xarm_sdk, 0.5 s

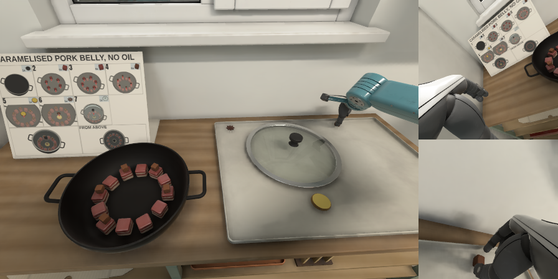R 524 -710 31, 8 -15 -99, 46 -87 17, 13, tips 15 27 124, 15 67 125, 6 44 74. L 410 330 264, 0 0 -100, -100 0 0, 96, tips 15 12 123, 21 -106 124, 4 -106 125. Base. Head -26 42. Camera 218 -36 436, 67 -32 -66, -43 -90 0
right.set_servo_cartesian([523.6, -710.2, 31.3, 170.2, 0.1, 27.6])
right.set_gripper_position(116)
right.move_thumb(14.9, 27.2, 124.0)
right.move_index(15.2, 67.1, 125.2)
right.move_middle(6.4, 43.5, 74.5)
left.set_servo_cartesian([410.2, 330.2, 263.8, 179.9, 0.3, -90.0])
left.set_gripper_position(850)
left.move_thumb(15.2, 12.0, 123.1)
left.move_index(21.2, -105.7, 124.2)
left.move_middle(4.1, -106.2, 125.3)
base.move(0.0, 0.0, 0.0)
head.move(-25.6, 41.6)

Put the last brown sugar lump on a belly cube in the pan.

right.set_servo_cartesian([523.3, -710.5, 20.5, 170.1, 0.1, 27.7])
right.set_gripper_position(31)
right.move_thumb(15.0, 33.0, 124.0)
right.move_index(15.3, 58.4, 125.3)
right.move_middle(6.3, 43.4, 74.0)
left.set_servo_cartesian([410.2, 330.3, 263.8, 180.0, 0.3, -90.0])
head.move(-25.4, 41.6)
